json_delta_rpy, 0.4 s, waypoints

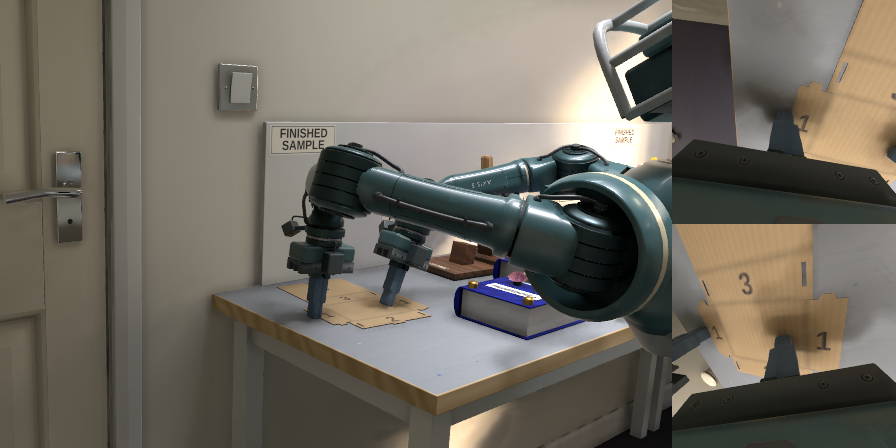R 527 74 15, 1 36 -93, 1 -93 -36, 0. L 549 233 13, 2 10 -99, -10 -99 -10, 0. Base. Camera -401 1025 404, 74 -65 -19, -65 -76 5

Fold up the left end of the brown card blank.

{"right": {"position": {"x": -3.7, "y": 1.4, "z": -15.0}, "rotation": {"roll": -0.7, "pitch": 1.0, "yaw": 0.1}}, "left": {"position": {"x": -0.7, "y": -6.4, "z": 3.7}, "rotation": {"roll": 3.0, "pitch": -7.0, "yaw": -3.9}}, "base": {"forward": 0.0, "left": -0.1, "turn_left": 0.0}}
